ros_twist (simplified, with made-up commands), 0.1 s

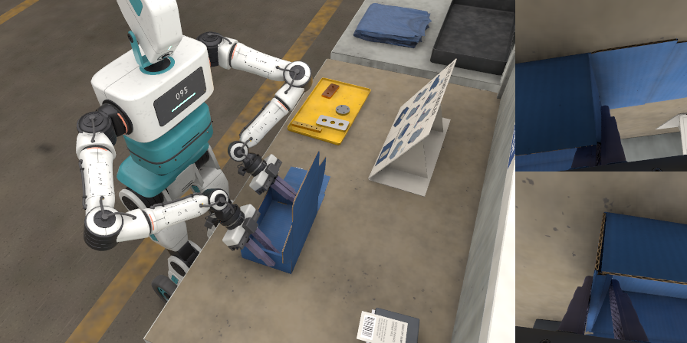R 544 -129 41, 59 15 -79, -24 97 1, 26. L 488 96 35, 75 18 -63, -24 97 0, 2. Base. Camera 1008 -686 1187, -45 52 -73, 80 60 -7

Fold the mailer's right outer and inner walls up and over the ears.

right_twist: {linear: {x: 0.000, y: 0.000, z: 0.000}, angular: {x: 0.00, y: 0.00, z: 0.00}}
right_gripper: {position: 0.008}
left_twist: {linear: {x: 0.000, y: 0.000, z: 0.000}, angular: {x: 0.00, y: 0.00, z: 0.00}}
left_gripper: {position: 0.000}
cmd_vel: {linear: {x: 0.000, y: 0.000}, angular: {z: 0.00}}
